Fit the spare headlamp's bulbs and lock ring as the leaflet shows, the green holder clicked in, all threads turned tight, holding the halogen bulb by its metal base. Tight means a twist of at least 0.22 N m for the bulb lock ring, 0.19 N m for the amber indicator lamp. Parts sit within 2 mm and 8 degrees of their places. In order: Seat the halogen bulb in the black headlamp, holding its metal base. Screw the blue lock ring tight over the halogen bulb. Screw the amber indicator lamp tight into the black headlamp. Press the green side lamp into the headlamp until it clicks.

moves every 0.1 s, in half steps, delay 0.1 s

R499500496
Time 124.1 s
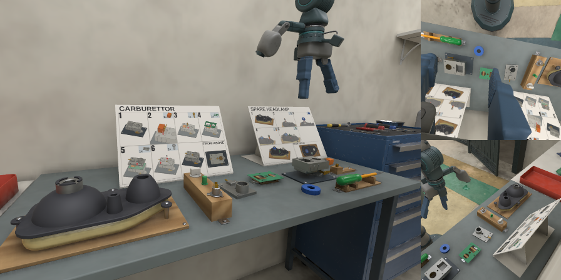C511 R564497403501600500405501470090e598365347

B499504500
B495515500
B491529500
B487542500
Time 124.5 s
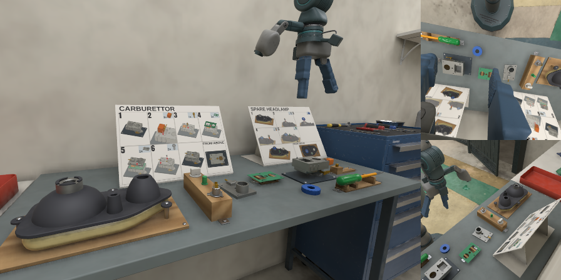C511 R559497400500600500405500470090e593365343

B484550500
B483555500
B483555500
B484550500
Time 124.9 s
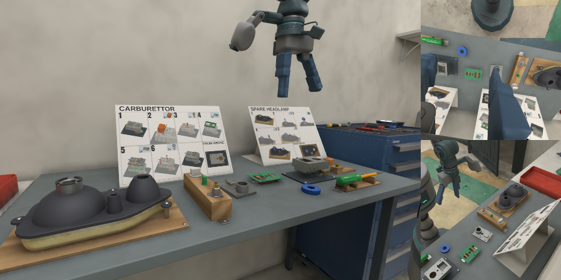C511 R542497388501600500405501470090e579365333

B487542500
B491530500
B495515500
hold
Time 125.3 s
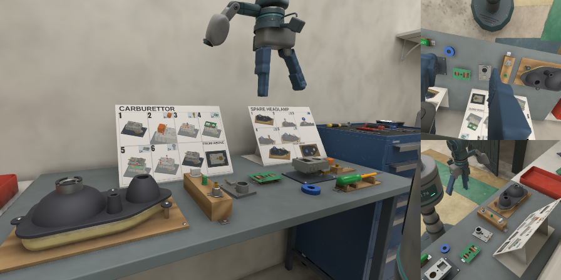C511 R528497378501600500405501470090e563365321

hold
hold
hold
R486520494500496500495
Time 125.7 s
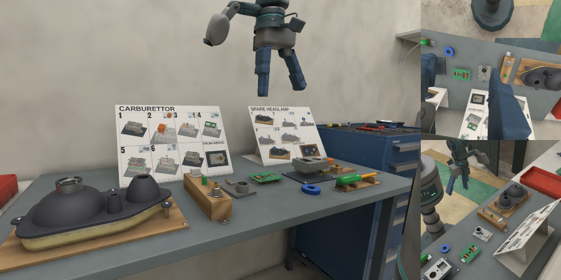C511 R528497378501600500405501470090e562365321

R475540495500492500482
R463562495500482500500
R455574495500474500471
R454576493500470500500
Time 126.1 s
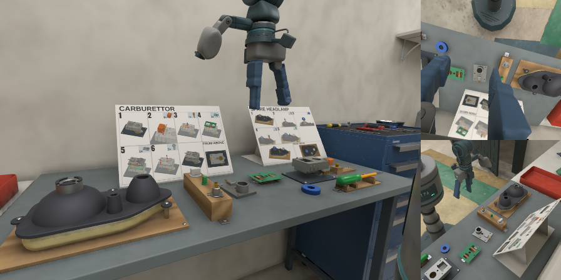C511 R521509378501600500409501458061e554371329

R458568494503470501491
R462560493503474501500
R462556493501476502491
R454564493501472502500
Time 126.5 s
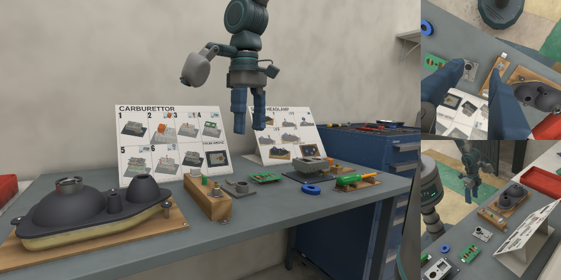C511 R514521377501600500418501442047e546377334

R446574494500468500500
R437576493500466500500
R435568493501468502500
R443550493501478502500
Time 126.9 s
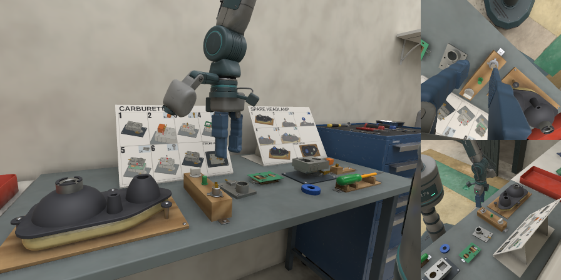C511 R500538376501600500437500423043e531392341

R454532493501488502500
R471516494
hold
hold
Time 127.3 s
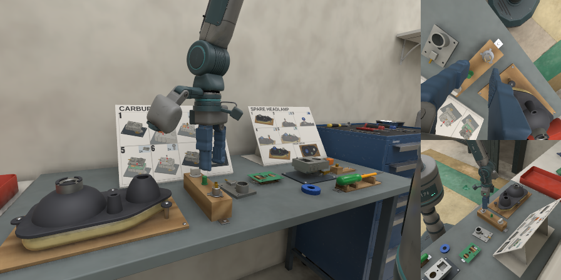C511 R494542375500600500441500419043e526396342

hold
hold
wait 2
R497502497
hold
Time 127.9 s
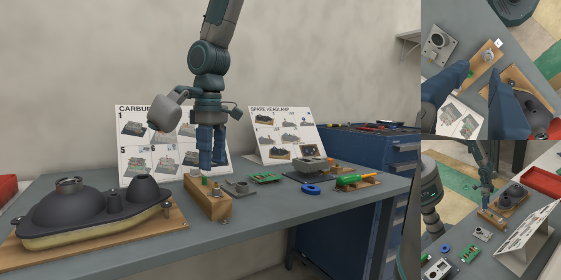C511 R494542375500600500441500419043e527396342

hold
R499500496
hold
R506508494502500499495
R519522488
R524536484499500498490
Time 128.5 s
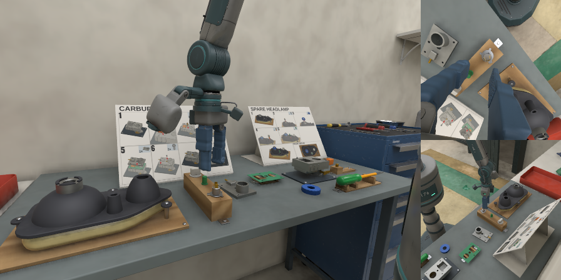C511 R494543375500600500441500419043e526396342

R519550486
R510554491500500500496
R504550492
R501536497
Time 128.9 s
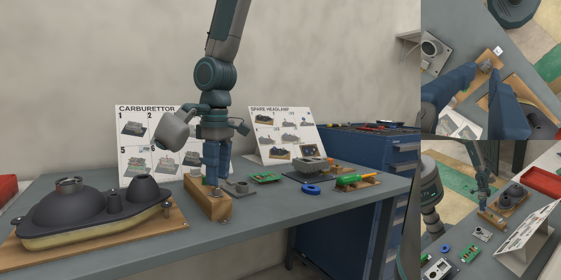C511 R498552373501600500441500419029e524402345

R501524502
R503512503
hold
hold
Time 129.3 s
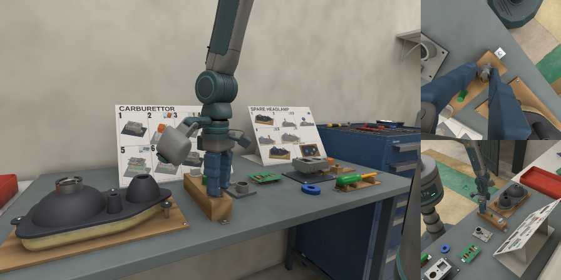C511 R499558373500600500441500419029e523406347

hold
R497500497502500499488
hold
hold
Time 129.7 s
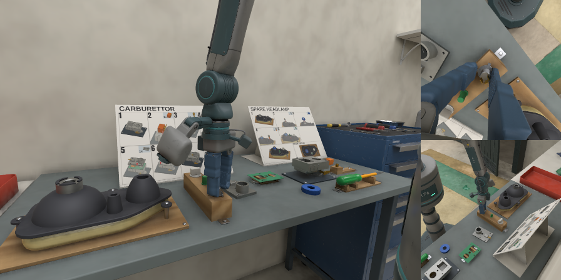C511 R499558373500600500441501419029e522406347

R499502498
hold
hold
R499502498500500500496
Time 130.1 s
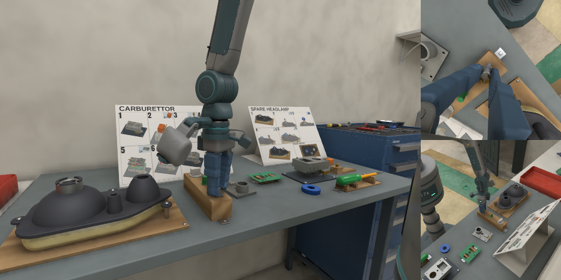C511 R499558373500600500441501419020e522406347

hold
hold
hold
R497478497
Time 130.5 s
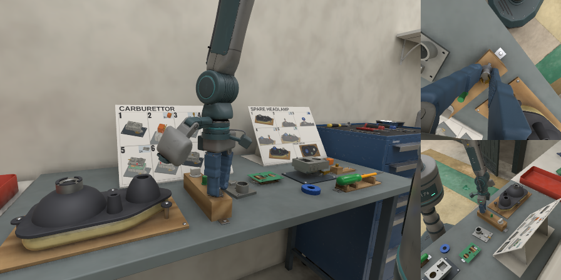C511 R499558373500600500441500419020e523406347

R497452497
R497422497500502500500
R492404496499506498500
R473398494499520498500
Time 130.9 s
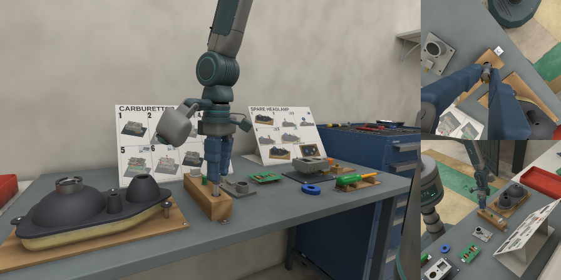C511 R499546373500600501440500420020e526399344

R446406490499536498500
R414428485500548500500
R387454481498552501500
R374474479498554501500
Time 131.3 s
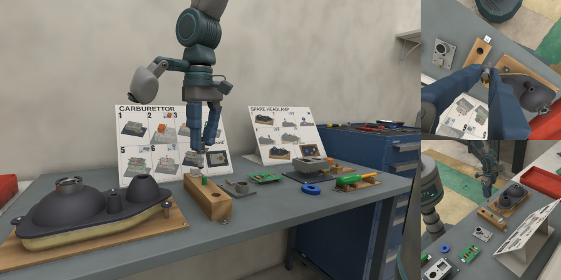C511 R482526371501600501417501445020e527389332

R369486478500554500500
R369492478501556502500
R369498478501556502500
R369502478501554502500
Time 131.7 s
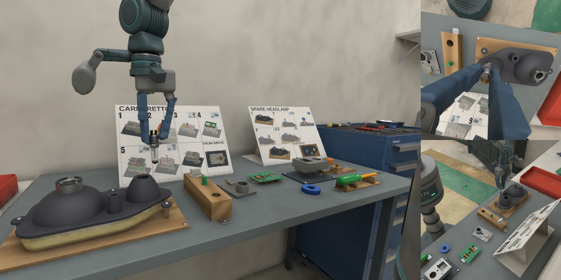C511 R455524367502600500401502484020e514399328

R371506477501552502500
R378508479501548502500
R389510480501542504500
R414512485501530504500
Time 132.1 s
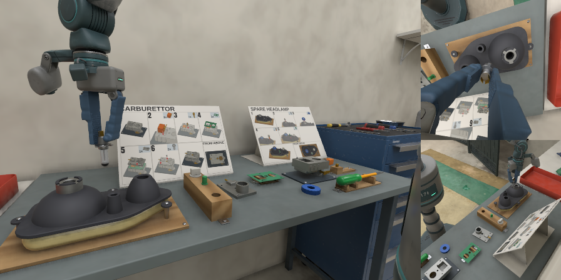C511 R429524362502600500402502520020e502416325

R438512488501516502500
R467508494501506502500
hold
hold
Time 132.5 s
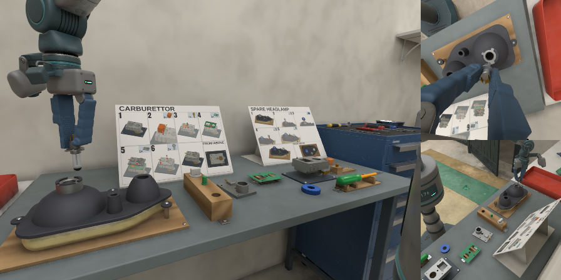C511 R421526361501600501404501527020e498424325

hold
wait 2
R497502499
R496504499
hold
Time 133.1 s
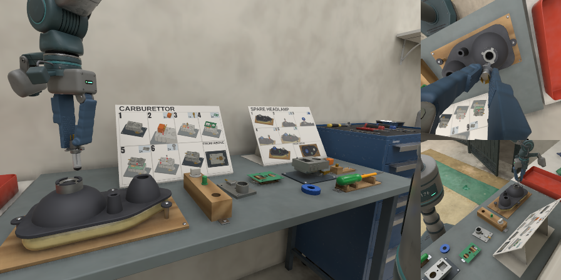C511 R421526361500600501404500527020e498424325

hold
hold
R496506480500502500500
R494512466498504501500
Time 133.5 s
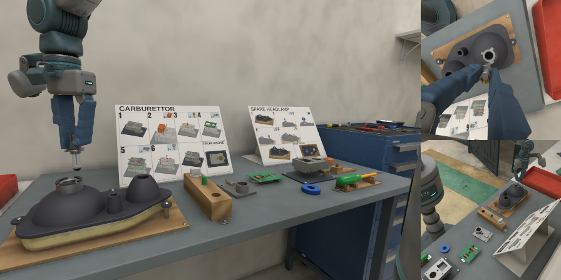C511 R421526361500600501404500527020e498424325

R492524469500504500500
R496534480
R497548490
R499554496
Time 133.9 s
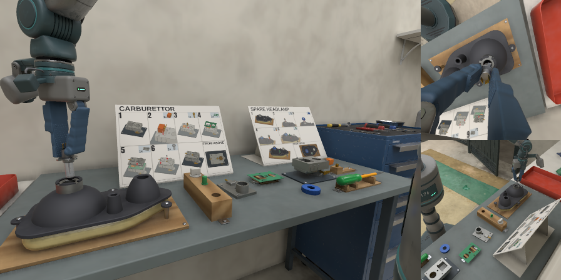C511 R420532356500600500404500529020e496427323

R499550498
R499540498
R497526499
R497516499
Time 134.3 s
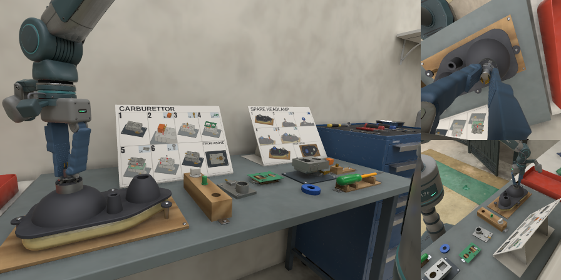C511 R420541356500600500404500529020e495432323

R499510498500492500500
R499510498500488500500
R500508500500504500500
R500506500500522500500
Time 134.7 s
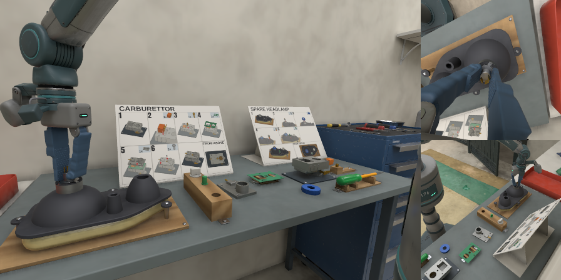C511 R420542356500600500403500525020e495433323

R500506500500512500500
R499506498500496500500
R499506498501492497500
hold
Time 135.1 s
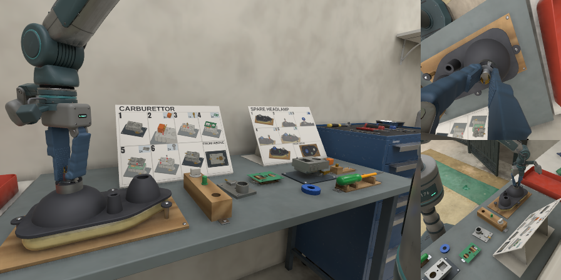C511 R420542356499600500405499530020e495433323

R499506498500498500500
hold
hold
R499500498
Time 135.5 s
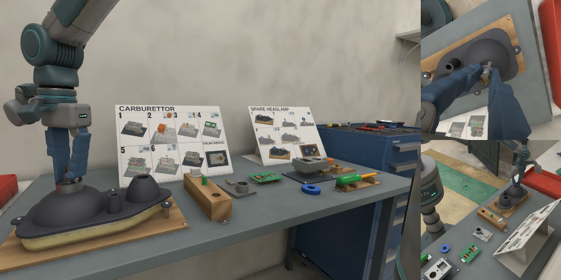C511 R420542356500600500404500529020e495432323

R497498499
R497500499
R497506497
R497506497502492499500
R497504497500488500500
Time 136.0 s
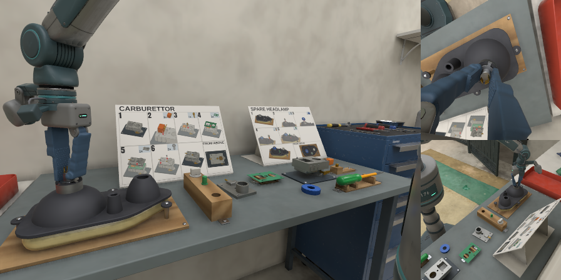C511 R420542356500600500404500529020e495433323

R497506499500504500500
R498506501500522500500
R500506500500512500500
R497506499500496500500
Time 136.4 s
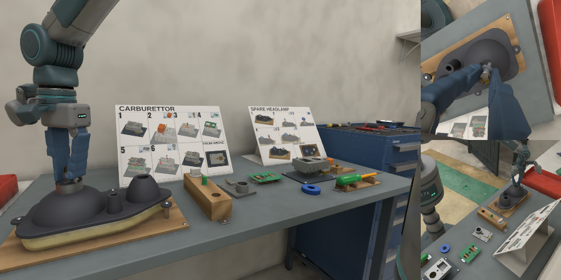C511 R420542356500600500406500533020e494433323

R497506499502492499500
hold
hold
R499506496500500500510
hold
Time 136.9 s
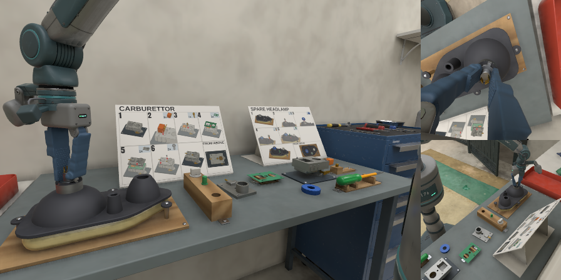C511 R420542356500600500405500530020e494433323

hold
hold
hold
hold
R495502497
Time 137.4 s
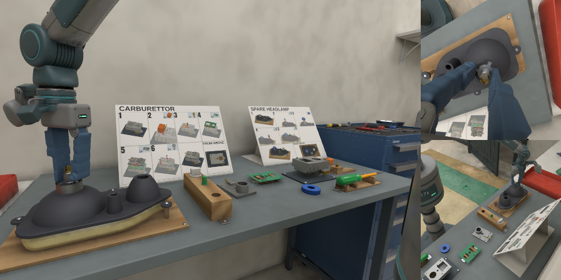C511 R420542356500600500405500530030e494433323

R491496499
R491476499
R497456499500498500506
R506440500500494500500
